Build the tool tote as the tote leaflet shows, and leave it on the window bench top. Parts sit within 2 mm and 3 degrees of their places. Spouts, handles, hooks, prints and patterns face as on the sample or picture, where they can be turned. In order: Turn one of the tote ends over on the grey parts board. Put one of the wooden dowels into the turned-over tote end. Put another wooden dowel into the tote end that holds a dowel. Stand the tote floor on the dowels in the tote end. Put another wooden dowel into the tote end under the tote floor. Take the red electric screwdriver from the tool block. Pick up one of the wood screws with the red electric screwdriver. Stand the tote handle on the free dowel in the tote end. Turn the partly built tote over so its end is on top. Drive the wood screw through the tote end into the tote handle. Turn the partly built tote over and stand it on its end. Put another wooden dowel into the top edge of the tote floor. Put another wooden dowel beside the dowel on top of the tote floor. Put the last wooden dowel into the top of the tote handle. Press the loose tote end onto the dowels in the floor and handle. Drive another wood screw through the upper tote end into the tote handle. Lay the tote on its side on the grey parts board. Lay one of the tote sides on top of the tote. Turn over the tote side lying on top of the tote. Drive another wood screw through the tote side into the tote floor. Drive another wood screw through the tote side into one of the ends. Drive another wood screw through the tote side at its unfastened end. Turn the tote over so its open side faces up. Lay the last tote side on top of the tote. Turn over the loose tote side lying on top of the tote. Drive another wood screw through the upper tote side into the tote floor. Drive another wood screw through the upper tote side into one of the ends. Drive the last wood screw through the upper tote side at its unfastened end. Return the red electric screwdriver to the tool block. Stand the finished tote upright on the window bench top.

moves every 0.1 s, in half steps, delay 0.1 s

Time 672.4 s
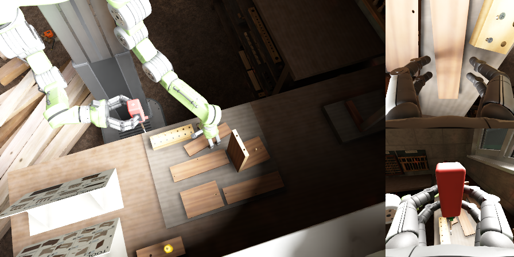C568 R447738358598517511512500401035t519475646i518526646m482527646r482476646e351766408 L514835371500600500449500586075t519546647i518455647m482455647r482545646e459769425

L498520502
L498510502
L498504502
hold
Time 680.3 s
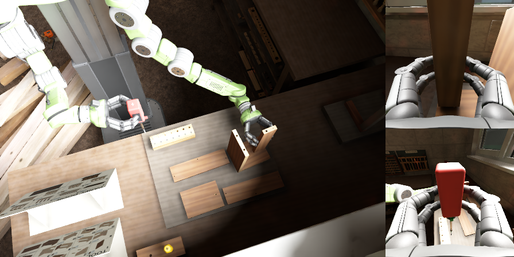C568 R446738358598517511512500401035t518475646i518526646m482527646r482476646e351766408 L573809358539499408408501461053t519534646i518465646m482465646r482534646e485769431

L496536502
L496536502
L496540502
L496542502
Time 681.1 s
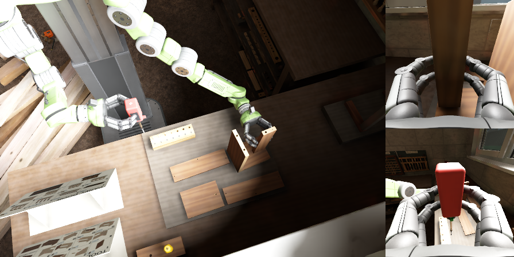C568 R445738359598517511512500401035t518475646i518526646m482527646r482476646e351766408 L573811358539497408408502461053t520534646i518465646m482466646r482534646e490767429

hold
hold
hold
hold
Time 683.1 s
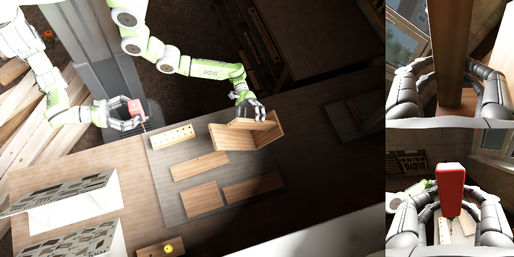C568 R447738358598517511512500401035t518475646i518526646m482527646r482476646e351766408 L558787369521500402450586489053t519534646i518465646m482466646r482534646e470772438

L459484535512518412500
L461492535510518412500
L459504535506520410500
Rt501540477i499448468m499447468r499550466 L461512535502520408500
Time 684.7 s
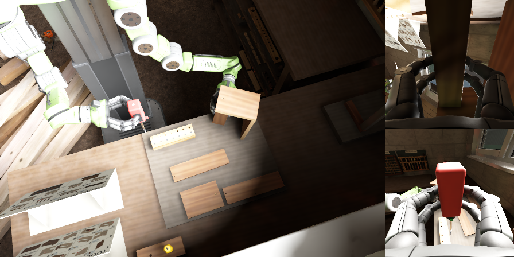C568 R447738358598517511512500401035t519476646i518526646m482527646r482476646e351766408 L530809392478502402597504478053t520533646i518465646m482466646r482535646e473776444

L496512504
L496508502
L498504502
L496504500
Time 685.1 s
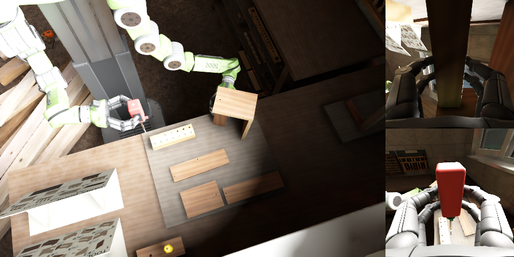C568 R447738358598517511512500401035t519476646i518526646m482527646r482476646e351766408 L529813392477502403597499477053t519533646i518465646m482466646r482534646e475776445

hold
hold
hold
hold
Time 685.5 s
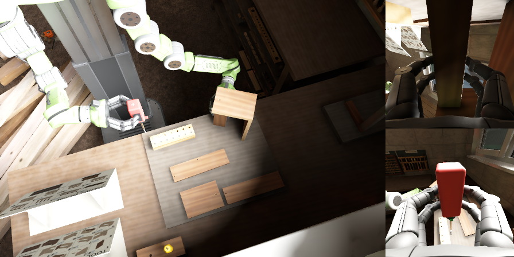C568 R447738358598517511512500401035t519476646i518526646m482527646r482476646e351766408 L529814392477502403597498477053t519533646i518465646m482466646r482534646e476776445

hold
R514494506 L496500502
R536492513500496498500
R568484521500490498500
R593478530500486500500
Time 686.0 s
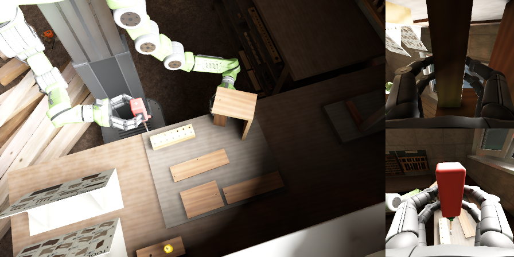C568 R449738359598517512512500401035t519476646i518526646m482527646r482476646e353766407 L529814392477502403597498477053t519533646i518465646m482466646r482534646e476776445

R607468538500482500500
R611462544500480500500
R611458548498480498500
R611460552498480498500
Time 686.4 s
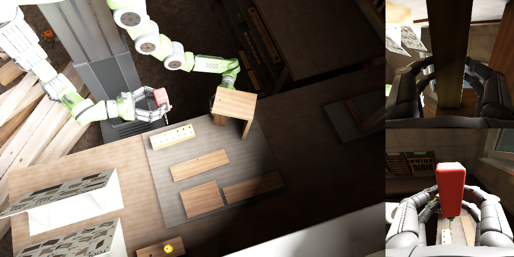C568 R473732366595517525525500403035t519476646i518526646m482527646r482476646e365762396 L529814392477502403597498477053t519533646i518465646m482466646r482534646e476776445

R609466554500480500500
R609470558500480500500
R609482558500480498500
R605492556500482498500
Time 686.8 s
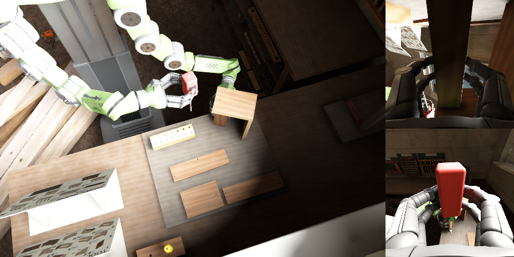C568 R497726378591517539539500408035t519476646i518526646m482527646r482476646e384754389 L529814392477502403597498477053t519533646i518465646m482466646r482534646e476776445

R591502550500484500500
R575508541500486500500
R555512531500490498500
R538510523500494498500
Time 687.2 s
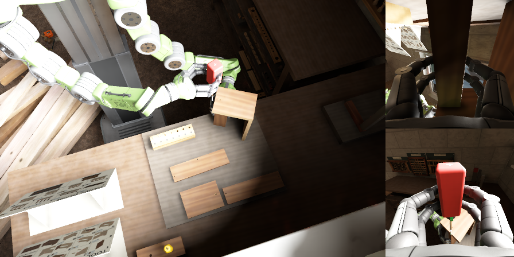C568 R517727388585517550551500414035t519476646i518526646m482527646r482476646e399746387 L529814392477502403597498477053t519533646i518465646m482466646r482534646e476776445

R522508516
R512502510500498500500
R504500504
hold
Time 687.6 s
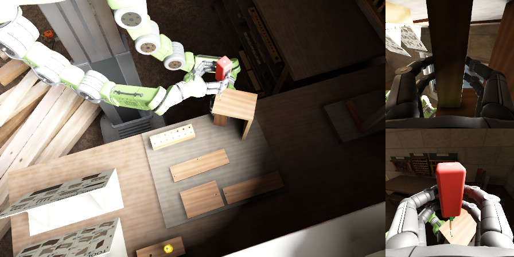C568 R523729392583517553554500416035t519476646i518526646m482527646r482476646e404743388 L529814392477502403597498477053t519533646i518465646m482466646r482534646e475776445

hold
hold
R496496502
hold
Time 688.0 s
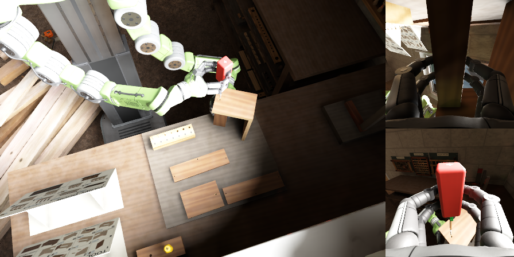C568 R524729392583517553554500416035t519476646i518526646m482527646r482476646e404743387 L529814392477502403597498477053t519533646i518465646m482466646r482534646e475776445

hold
hold
hold
Li499556470m499555471r499445471
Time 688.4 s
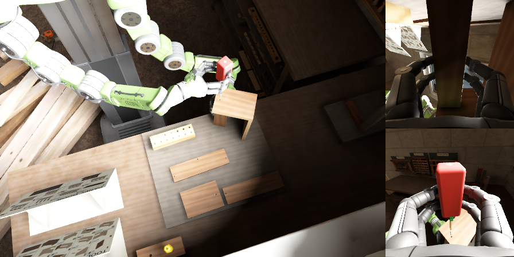C568 R524729392583517553554500416035t519476646i518526646m482527646r482476646e404743387 L529814392477502403597498477053t519533646i518465646m482466646r482534646e475776445

Li499556470m499555471r499445471
Li499556470m499555471r499445471
Li499556470m499555471r499445471
Li499556470m499555471r499445471
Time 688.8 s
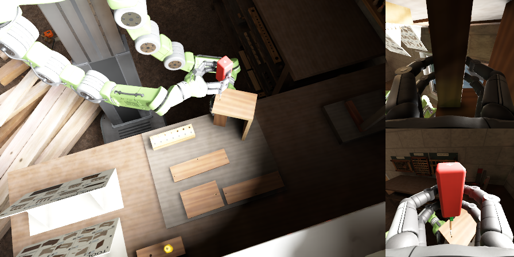C568 R524729392583517553554500416035t519476646i518526646m482527646r482476646e404743387 L529814392477502403597498477053t519533646i518465646m482466646r482534646e476776445

Li499556470m499555471r499445471
Li499556470m499555471r499445471
Li499556470m499555471r499445471
Li499556470m499555471r499445471
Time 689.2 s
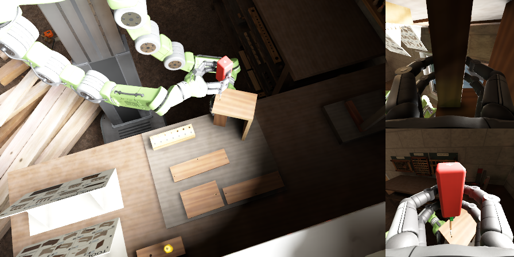C568 R524729392583517553554500416035t519476646i518526646m482527646r482476646e404743387 L529814392477502403597498477053t519533646i518465646m482466646r482534646e476776445

Li499556470m499555471r499445471
Li499556470m499555471r499445471
Li499556470m499555471r499445471
Li499556470m499555471r499445471
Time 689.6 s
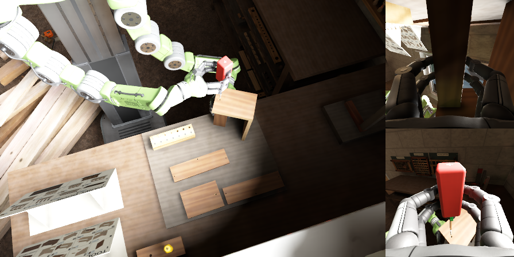C568 R524729392583517553554500416035t519476646i518526646m482527646r482476646e404743387 L529814392477502403597498477053t519533646i518465646m482466646r482534646e476776445

R496498500 Li499556470m498555471r499445471
R496500500 Li498556470m498555471r498445471
R494504500 Li498556470m498555471r498445471
R494506500 Li498556470m498555471r498445471
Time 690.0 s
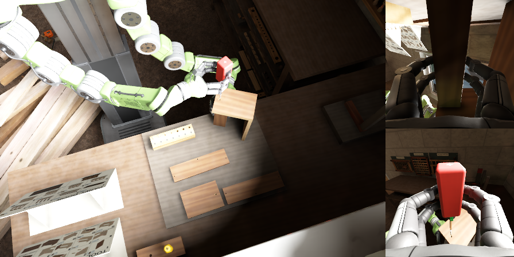C568 R524729391583517553554500416035t519476646i518526646m482527646r482476646e404743387 L529814392477502403597498477053t519533646i518465646m482466646r482534646e476776445

R494506500 Li498556470m498555471r498445471
R496506500 Li498556470m498555471r498445471
R496508500 Li498556470m498555471r498445471
R496508502 Li498556470m498555471r498445471
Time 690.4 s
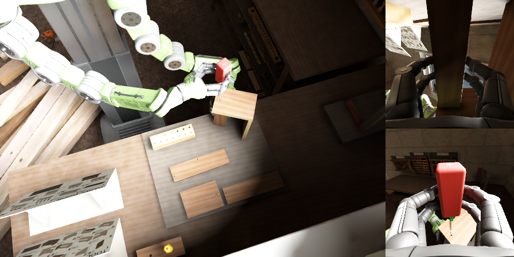C568 R524731391583517553554500416035t519476646i518526646m482527646r482476646e404744387 L529814392477502403597498477053t519533646i518465646m482466646r482534646e476776445

R496504502 Li498556470m498555471r498445471
R498500502 Li498556470m498555471r498445471
Li498556470m498555471r498445471
Li498556470m498555471r498445471
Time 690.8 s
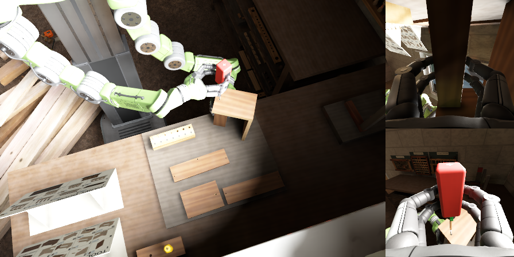C568 R524733391583517553554500416035t519476646i518526646m482527646r482476646e404745388 L529814392477502403597498477053t519533646i518465646m482466646r482534646e476776445

Li498556470m498555471r498445471
Li498556470m498555471r498445471
Li498556470m498555471r498445471
Li498556470m498555471r498445471
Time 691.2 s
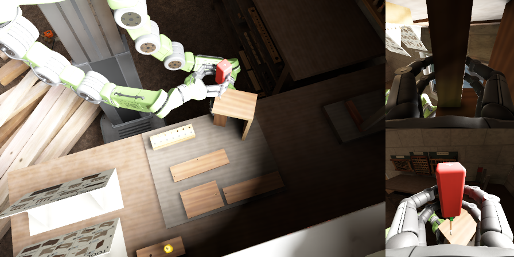C568 R524733391583517553554500416035t519476646i518526646m482527646r482476646e404745387 L529814392477502403597498477053t519533646i518465646m482466646r482534646e476776445

Li498556470m498555471r498445471
Li498556470m498555471r498445471
Li498556470m498555471r498445471
Li498556470m498555471r498445471
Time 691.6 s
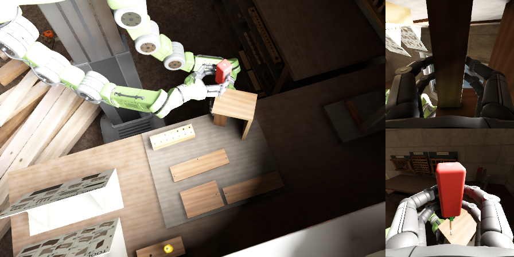C568 R524733391583517553554500416035t519476646i518526646m482527646r482476646e404745387 L529814392477502403597498477053t519533646i518465646m482466646r482534646e476776445

R496498502 Li498556470m498555471r498445471
R496500502 Li498556470m498555471r498445471
R496504502 Li498556470m498555470r498445470
R496508502 Li498556470m498555470r498445470
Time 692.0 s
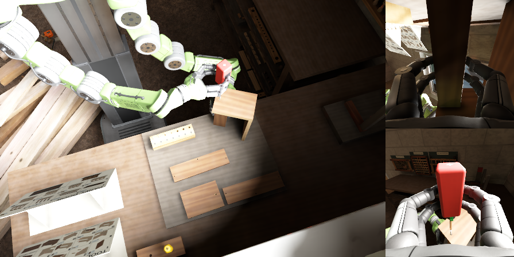C568 R524733391583517553554500416035t519476646i518526646m482527646r482476646e404745388 L529814392477502403597498477053t519533646i518465646m482466646r482534646e476776445

R496510502 Li498556470m498555471r498445471
R496508502 Li498556470m498555471r498445471
R496506502 Li498556470m498555471r498445471
R496502502 Li498556470m498555470r498445470
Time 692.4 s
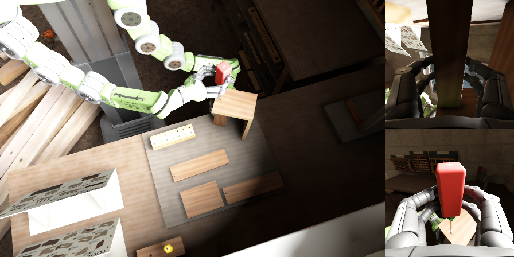C568 R524735391583517553554500416035t519476646i518526646m482527646r482476646e403746388 L529814392477502403597498477053t519533646i518465646m482466646r482534646e476776445

R496500500 Li498556470m498555470r498445470
Li498556470m498555471r498445471
Li498556470m498555471r498445471
R496498502 Li498556470m498555470r498445470
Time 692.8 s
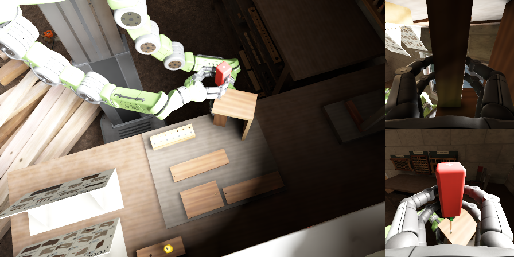C568 R523736391583517553554500416035t519476646i518526646m482527646r482476646e403746388 L529814392477502403597498477053t519533646i518465646m482466646r482534646e476776445

Li498556470m498555470r498445470
Li498556470m498555470r498445470
Li498556470m498555471r498445471
R498500502 Li498556470m498555471r498445471
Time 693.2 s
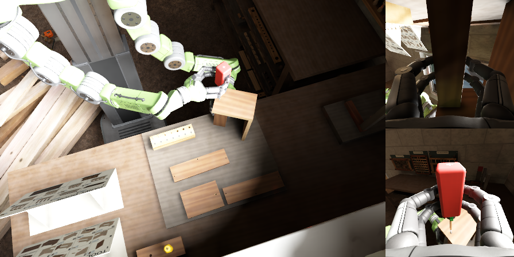C568 R523736391583517553554500416035t519476646i518526646m482527646r482476646e403746388 L529814392477502403597498477053t519533646i518465646m482466646r482534646e476776445

R498506502 Li498556470m498555470r498445470
R496512502 Li498556470m498555470r498445470
R496514502 Li498556470m498555470r498445470
R496516502 Li498556470m498555471r498445471
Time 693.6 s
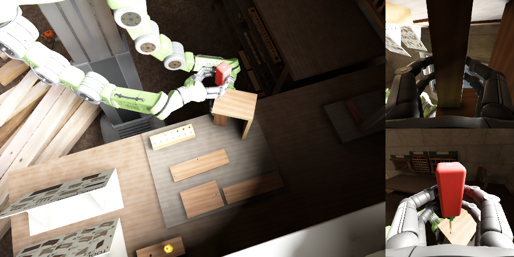C568 R524736391583516553554500416035t519476646i518527646m482527646r482476646e403746388 L529814392477502403597498477053t519533646i518465646m482466646r482534646e476776445

R498518500 Li498556470m498555471r498445471
R500520500 Li498556470m498555470r498445470
R500522502 Li498556470m498555470r498445470
Li498556470m498555470r498445470
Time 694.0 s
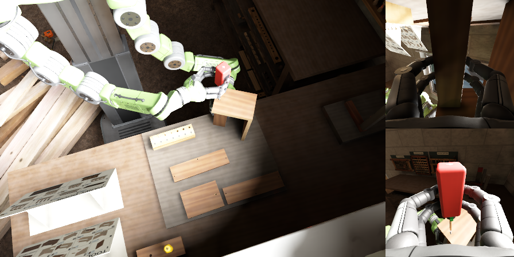C568 R523736391583516553554499416035t519476646i518527646m482527646r482476645e403746388 L529814392477502403597498477053t519533646i518465646m482466646r482534646e476776445

R498522502 Li498556470m498555470r498445470
Li497556470m497555470r497445470
Li497556470m497555470r497445470
Li497556470m497555470r497445470
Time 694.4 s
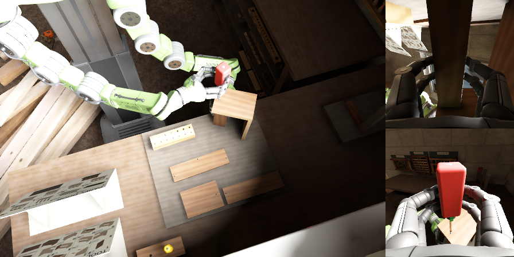C568 R523737391583516553554499416035t519476645i518527646m482527646r482476645e403747388 L529814392477502403597498477053t519533646i518465646m482466646r482534646e476776445

Li497556470m497555470r497445470
Li497556470m497555470r497445470
Li497556470m497555470r497445470
Li497556470m497555470r497445470
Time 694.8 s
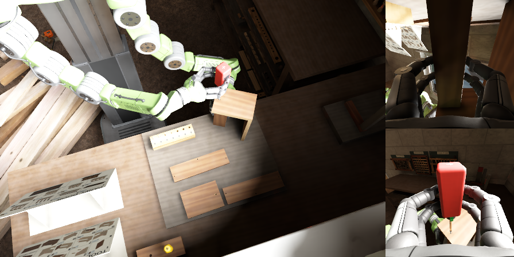C568 R523737391583516553554499416035t519476645i518527646m482527646r482476645e403747388 L529814392477502403597498477053t519533646i518465646m482466646r482534646e476776445

Li497556470m497555470r497445470
Li497556470m497555470r497445470
Li497556470m497555470r497445470
R498518502 Li497556470m497555470r497445470
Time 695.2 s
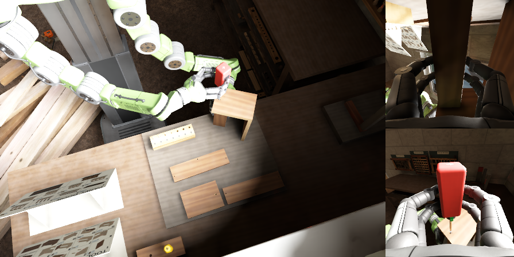C568 R523737391583516553554499416035t519476645i518527646m482527646r482476645e403747388 L529814392477502403597498477053t519533646i518465646m482466646r482534646e476776445

R496522502 Li497556470m497555470r497445470
R494528502i500446467r500550468 Li497556470m497555471r497445470
R496536500 Li497556470m497555471r497445470
R498542500t499538479i500447466m500447467 Li497556470m497555471r497445470
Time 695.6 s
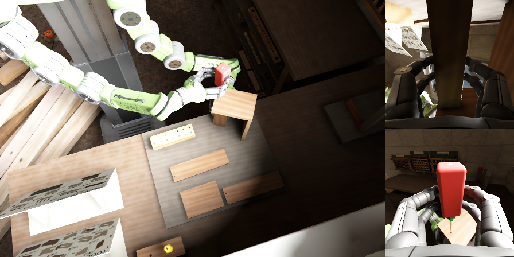C568 R523738391583516554554499416035t519476645i518527646m482527646r482476645e402747388 L529814392477502403597498477053t519533646i518465646m482466646r482534646e476776445

Li497556470m497555471r497445470
R500542502 Li497556470m497555471r497445470
Li497556470m497555471r497445470
Li497556470m497555471r497445470
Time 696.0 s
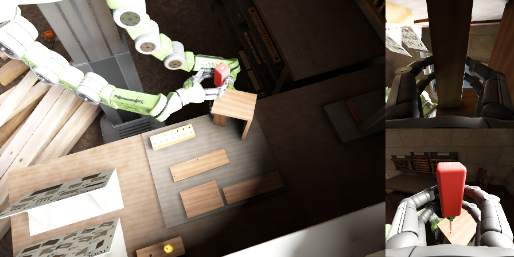C568 R523738391583514554554498416035t519476645i518527646m482527646r482476645e402748388 L529814392477502403597498477053t519534646i518465646m482466646r482534646e476776445

Li497556470m497555471r497445470
Li497556470m497555471r497445470
Li497556470m497555471r497445470
Li497556470m497555471r497445470
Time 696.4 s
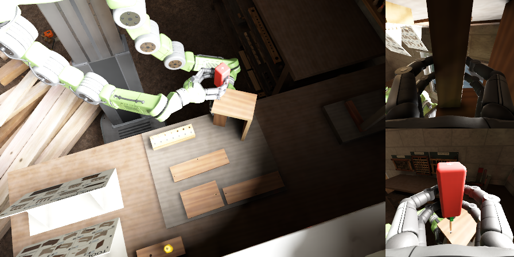C568 R523738391583515554555498416035t519476645i518527646m482527646r482476645e402748388 L529814392477502403597498477053t519534646i518465646m482466646r482534646e476776445

Li497556470m497555471r497445470
R500538500 Li497556470m497555471r497445470
R500542500 Li497556470m497555471r497445470
R498544500 Li497556470m497555471r497445470
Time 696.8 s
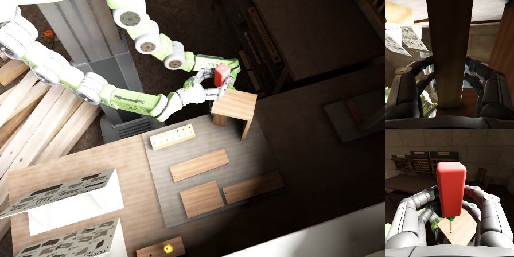C568 R523739391583515554555498416035t519476645i518527646m482527646r482476645e402748388 L529814392477502403597498476053t519534646i518465646m482466646r482534646e476776445

R498546500 Li497556470m497555471r497445470
R500546502 Li497556470m497555471r497445470
R500548502 Li497556470m497555471r497445470
Li497556470m497555471r497445470
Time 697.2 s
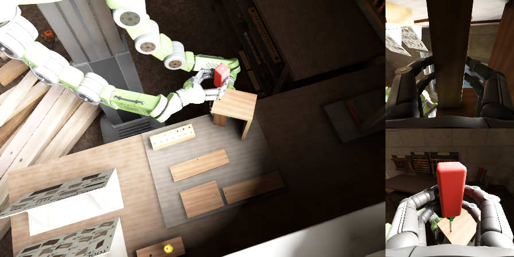C568 R522739391583514554555498416035t519476645i518527646m482527646r482476645e402748388 L529814392477502403597498476053t519534646i518465646m482466646r482534646e477776445

R500548500 Li497556470m497555471r497445470
R500548500 Li497556470m497555471r497445470
R500550500 Li497556470m497555471r497445470
Li497556470m497555471r497445470
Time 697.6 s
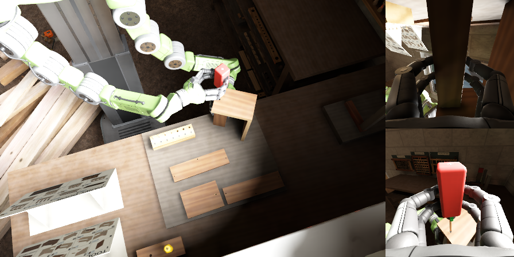C568 R523739391583514554555498416035t519476645i518527646m482527646r482476645e402748388 L529814392476502403597498476053t519534646i518465646m482466646r482534646e477776445

Li497556470m497555471r497445470
R500550502 Li497556470m497555471r497445470
Li497556470m497555471r497445470
Li497556470m497555471r497445470
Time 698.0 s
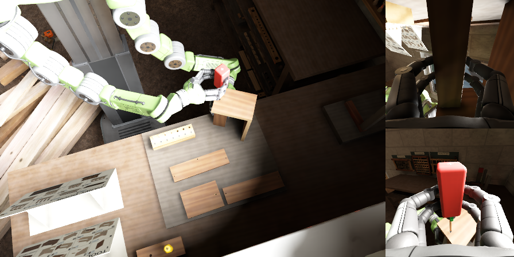C568 R523740391583514554555498416035t519476645i518527646m482527646r482476645e402748388 L529814392476502403597498476053t519534646i518465646m482466646r482534646e477776445

R500550500 Li497556470m497555471r497445470
Li497556470m497555471r497445470
Li497556470m497555471r497445470
R500550502 Li497556470m497555471r497445470
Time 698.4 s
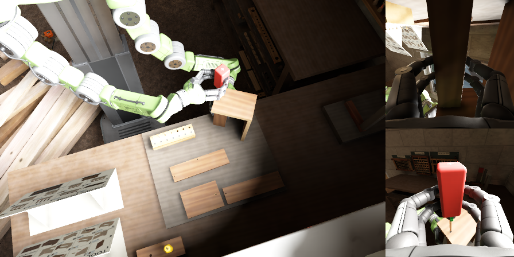C568 R523740391583514554555498416035t519476645i518527646m482527646r482476645e402748388 L529814392476502403597498476053t519534646i518465646m482466646r482534646e477776445

Li497556470m497555471r497445470
Li497556470m497555471r497445470
R498550500 Li496556470m496555471r497445470
Lt500460483i496556470m496555471r497445470
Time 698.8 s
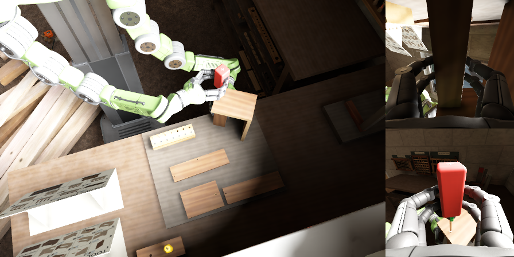C568 R523740391583514554555498416035t519476645i518527646m482527646r482476645e402748388 L529814392476502403597498476053t519534646i518465646m482466646r482534646e477776445

Li496556470m496555471r496445470
Li496556470m496555471r496445470
R500550502 Li496556470m496555471r496445470
Li496556470m496555471r496445470
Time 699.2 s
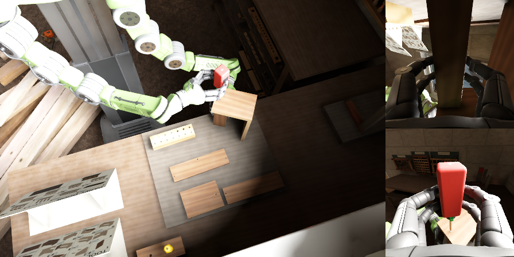C568 R522741391583514554555498417035t519476645i518527646m482527646r482476645e402749388 L529813392476502403597498476053t520534646i518465646m482466646r482535646e477776445

Li496556470m496555471r496445470
R500550500 Li496556470m496555471r496445470
Li496556470m496555471r496445470
Li496556470m496555471r496445470
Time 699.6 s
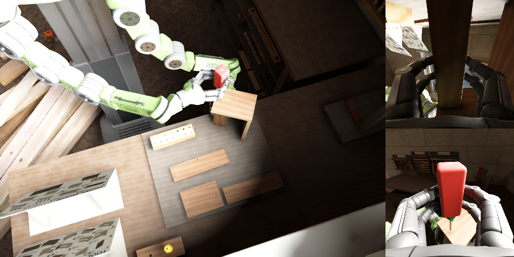C568 R522741391583514554555498417035t519476645i518527646m482527646r482476645e402749388 L529813392476502403597498476053t520534646i518465646m482466646r482535646e477776445

R500550502 Li496556470m496555471r496445470
Li496556470m496555471r496445470
Li496556470m496555471r496445470
R500550500 Li496556470m496555471r496445470
